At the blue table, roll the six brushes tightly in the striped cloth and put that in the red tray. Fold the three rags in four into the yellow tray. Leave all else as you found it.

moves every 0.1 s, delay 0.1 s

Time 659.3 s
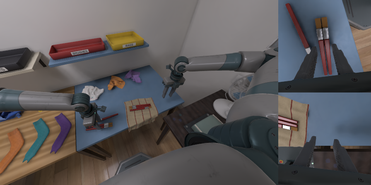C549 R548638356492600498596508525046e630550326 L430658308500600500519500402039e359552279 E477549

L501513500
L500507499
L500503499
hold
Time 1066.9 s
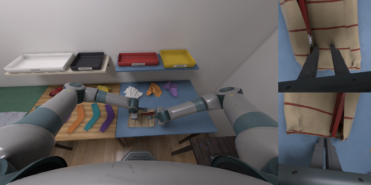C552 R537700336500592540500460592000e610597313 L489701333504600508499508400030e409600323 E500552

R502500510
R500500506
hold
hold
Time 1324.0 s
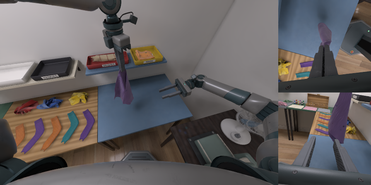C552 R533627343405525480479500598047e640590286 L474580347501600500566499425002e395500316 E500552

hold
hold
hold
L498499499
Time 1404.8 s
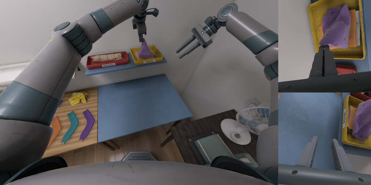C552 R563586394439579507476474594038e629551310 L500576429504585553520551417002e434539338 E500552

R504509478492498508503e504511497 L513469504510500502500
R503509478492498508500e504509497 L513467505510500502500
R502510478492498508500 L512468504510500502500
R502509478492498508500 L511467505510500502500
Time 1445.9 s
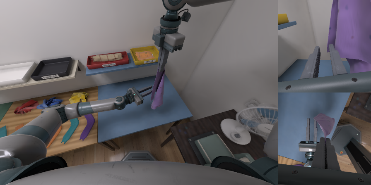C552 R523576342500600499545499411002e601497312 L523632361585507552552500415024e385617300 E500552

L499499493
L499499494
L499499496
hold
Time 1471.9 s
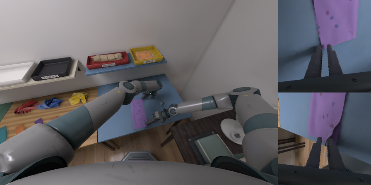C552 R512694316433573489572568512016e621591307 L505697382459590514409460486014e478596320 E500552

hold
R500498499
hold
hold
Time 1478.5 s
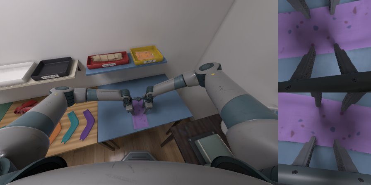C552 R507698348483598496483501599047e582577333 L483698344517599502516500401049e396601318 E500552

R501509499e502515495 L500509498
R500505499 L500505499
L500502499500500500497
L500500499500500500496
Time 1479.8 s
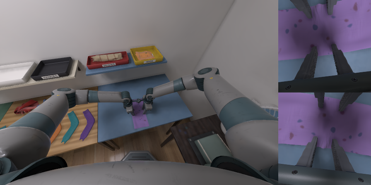C552 R507701348483598497483500599037e582582331 L483702344517599502516500401038e397604317 E500552

hold
R501501496500500500495 L500498497500500500496
R501501496
R501501496499500500495 L500499498500500500494
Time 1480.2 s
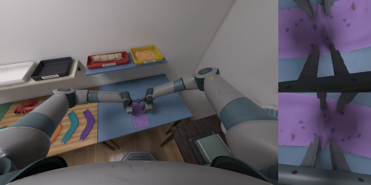C552 R507701347483598497483500599028e583582331 L484701343517599502516500401028e397604317 E500552

R501501496 L501499498
R501501496500500500494 L501499497500500500496
hold
R501500496500500500495 L500499497500500500494
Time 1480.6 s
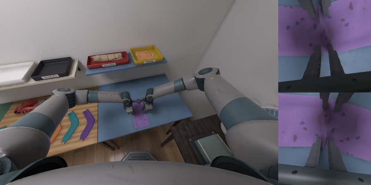C552 R507701346483598497483500599017e583582331 L484701342517599502516499401018e397604317 E500552

R501500496
R501500496500500500493 L500499497500500500494
R501500496500500500494 L500499498501500500494
L500499498501500500495
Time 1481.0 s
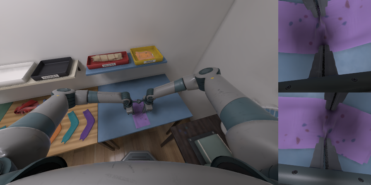C552 R507701346482598497483500599005e584582331 L484701342517599502516499401002e397604317 E500552

L500499498
hold
hold
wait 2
L501493501500501500510
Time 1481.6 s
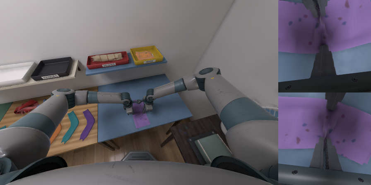C552 R507701346482598497483500599006e584582331 L484701341517599503516500401000e396604316 E500552

L501489503500502500520
L502489504
L502495503500502500519
L502498502
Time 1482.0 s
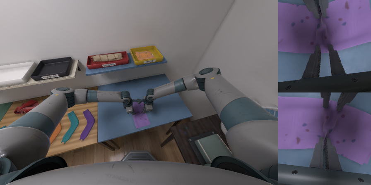C552 R507701346482598497483500599006e584582331 L484698342517599503515500401020e396602317 E500552

L502499502500501500509
hold
hold
L500501500
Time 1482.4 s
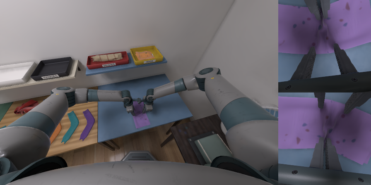C552 R507701346482598497483500599006e584582331 L485698343517598502513500401048e397602318 E500552

L500503500
L500506499
L500507499
L500507499
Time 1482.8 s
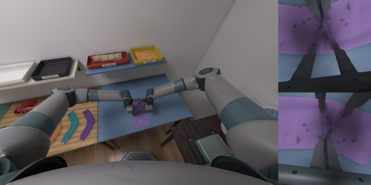C552 R507701346482598497483500599006e584582331 L485699344517598502513500401048e397603318 E500552

L501506499
hold
hold
hold
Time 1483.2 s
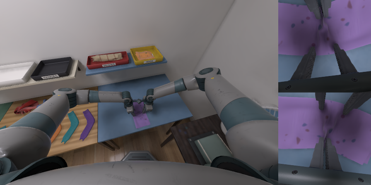C552 R507701346482598497483500599006e584582331 L485702344517599502513500401048e398604317 E500552

L500500499500500500494
hold
L500500498
hold
L500500498500500500495
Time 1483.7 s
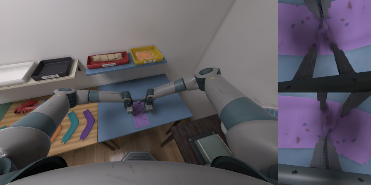C552 R507701346482598497483500599006e584582331 L485702343517599502513500401042e398604317 E500552

hold
L500500498500500500495
hold
L499500498500500500495
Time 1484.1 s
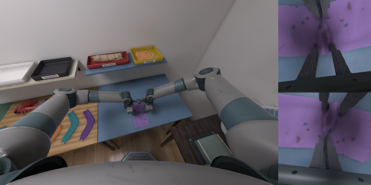C552 R507701346482598497483500599006e584582331 L485702343517599502513500401032e398604317 E500552

hold
L499500498500500500495
hold
L500500498500500500495
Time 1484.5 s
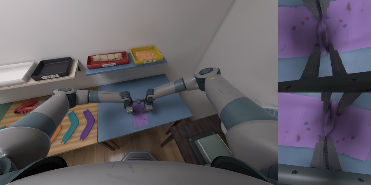C552 R507701346482598497483500599006e584582331 L484702343517599502513500401023e398604317 E500552

L500500498
L500500497500500500494
hold
hold
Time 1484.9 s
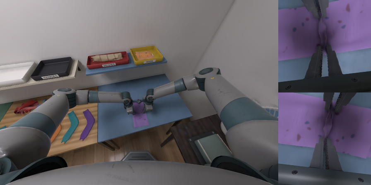C552 R507701346482598497483500599006e584582331 L484702342517598502513500401012e397604317 E500552

hold
L499500498500500500494
L499500498500500500494
hold
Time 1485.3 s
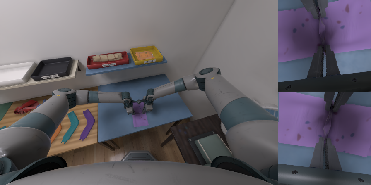C552 R507701346482598497483500599006e584582331 L484702342517598502513500401007e397604317 E500552

hold
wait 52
R501496498500501499500 L499494499
R501491498 L499488499
R501485499500502500500 L500482500500499501500
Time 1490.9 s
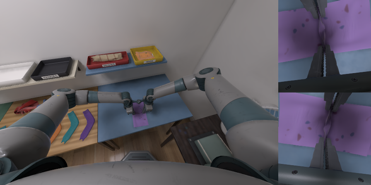C552 R507700345483598497483500599005e584582331 L484701342518598502513500401006e397604317 E500552

R501480499 L500479499500498501490
R502477499 L500476499
R502476499 L500475499500499500500
R501475500 L500473500
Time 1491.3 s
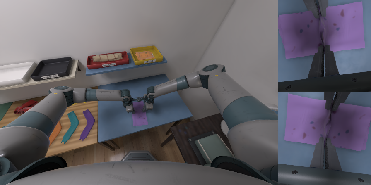C552 R507693345482598498485500599005e586578331 L484693342517599502515500401004e395601318 E500552

R501473500e502480504 L500473500e497484507
R501471501500499499500 L500472500
R502471501 L500471500500499500500
R501470501 L500470500
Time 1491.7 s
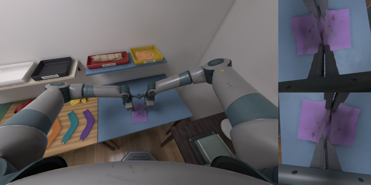C552 R508684346483598498484500599005e588571332 L484683342517598502515500401004e394595320 E500552

R501470501499499500500 L500470500
R502469501 L501469500500499501500
R502468503500499500500 L502468502
R503466505500498500500 L502466503500499501500
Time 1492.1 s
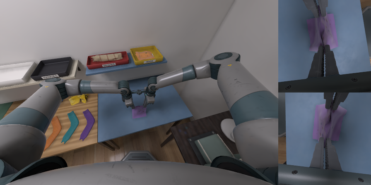C552 R508673347482598497483500599005e590564333 L485673343517598503517500401004e392590321 E500552

R503465506e505476500 L502465505500498500500
R503466506500498499500 L503466505
R502468506 L503468505500498500500
R502473505500499499500 L502473503
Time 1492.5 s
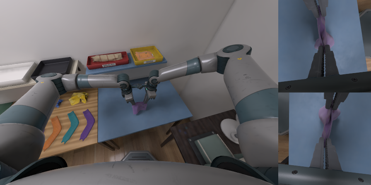C552 R509661349483598497481500598005e593556333 L486661345517598503518500402004e392584324 E500552

R502478504500499500500 L502478503
R502487502 L501487501
hold
hold
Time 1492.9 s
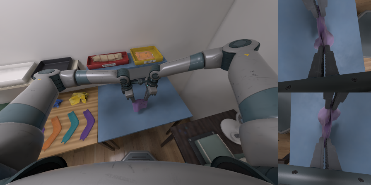C552 R509654351483598496480500598005e594551332 L486654346517598503519500402004e392580325 E500552

hold
R500499499
L500499499
hold
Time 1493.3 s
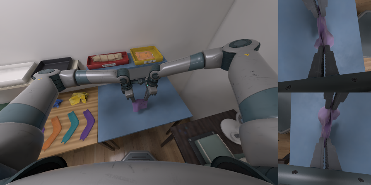C552 R509654351483598496480500598005e594551332 L486654346517598503519500402004e392580325 E500552

hold
hold
hold
hold
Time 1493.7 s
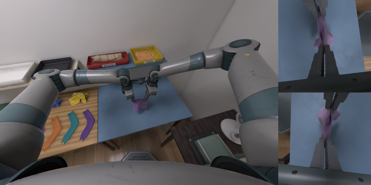C552 R509654351483598496480500598005e594551332 L486654346517598503519500402004e392580325 E500552

hold
hold
hold
hold
hold
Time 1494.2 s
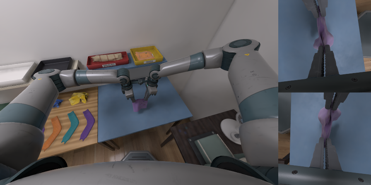C552 R509654351483598496480500598005e594551332 L486654346517598503519500402004e392580325 E500552

hold
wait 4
R502489503501500500500 L501489502501499501500
R503478507503500501500 L502478506503499502500e507483508
R504468511505499501500e508479496 L503467510505499503500
